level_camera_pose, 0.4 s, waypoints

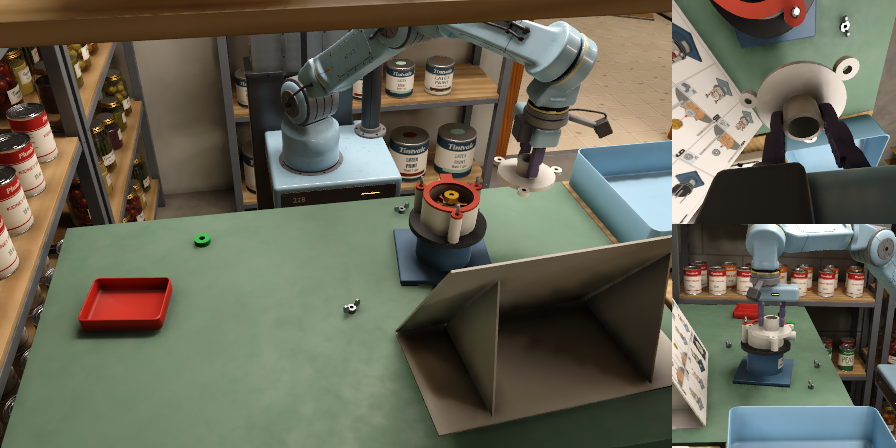R 331 529 848, -1 100 0, -8 0 100, 36. Base. Camera 721, 0 61 79, 100 -1 0
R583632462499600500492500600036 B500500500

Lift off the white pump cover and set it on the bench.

R591658463500600500517500599000
